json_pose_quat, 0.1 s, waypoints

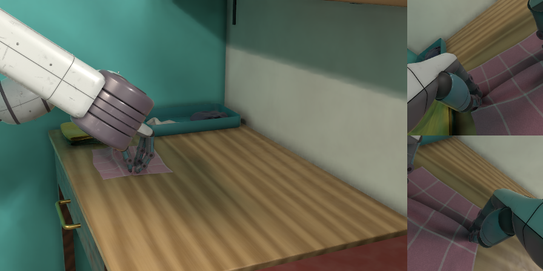R 526 189 21, -1 0 -100, 100 6 -1, 0, tips 21 46 154, 29 62 155, 6 60 154. L 515 389 23, 1 0 -100, -100 -6 -1, 0, tips 22 -47 154, 31 -62 155, 8 -59 154. Base. Camera 288 -1158 543, 30 91 -30, 95 -31 1
{"right": {"position": [0.526, 0.189, 0.021], "rotation": [0.002, -0.685, -0.729, 0.004], "gripper": 0.000, "thumb": [0.021, 0.046, 0.154], "index": [0.029, 0.062, 0.155], "middle": [0.006, 0.060, 0.154]}, "left": {"position": [0.515, 0.389, 0.023], "rotation": [0.003, -0.728, 0.686, -0.001], "gripper": 0.000, "thumb": [0.022, -0.047, 0.154], "index": [0.031, -0.062, 0.155], "middle": [0.008, -0.059, 0.154]}, "base": [0.000, 0.000, 0.000]}

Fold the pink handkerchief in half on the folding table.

{"right": {"position": [0.528, 0.188, 0.047], "rotation": [-0.004, -0.682, -0.731, 0.004], "thumb": [0.026, 0.086, 0.135], "index": [0.028, 0.036, 0.142], "middle": [0.007, 0.048, 0.147]}, "left": {"position": [0.515, 0.389, 0.049], "rotation": [0.005, -0.730, 0.683, 0.000], "thumb": [0.026, -0.086, 0.135], "index": [0.028, -0.035, 0.142], "middle": [0.007, -0.049, 0.148]}}
